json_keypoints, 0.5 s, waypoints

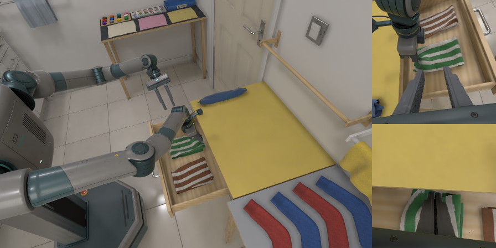R 771 66 679, 34 -3 -94, -10 -100 -1, 2. L 654 221 843, 15 -67 -73, -98 1 -21, 39. Base. Camera 582 -583 1641, 12 63 -77, 95 -29 -9
{"right": {"points": [729.5, 69.1, 791.7, 771.7, 76.8, 679.1, 769.6, 55.1, 678.9]}, "left": {"points": [636.5, 301.3, 929.8, 625.1, 221.0, 836.6, 682.9, 220.3, 848.9]}, "base": [0.0, 0.0, 0.000]}

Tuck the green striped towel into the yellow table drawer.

{"right": {"points": [738.9, 69.0, 782.1, 777.6, 76.1, 668.3, 775.2, 56.3, 668.0]}, "left": {"points": [636.7, 301.4, 929.6, 625.4, 221.0, 836.4, 683.1, 220.3, 848.8]}, "base": [0.1, 0.1, 0.000]}
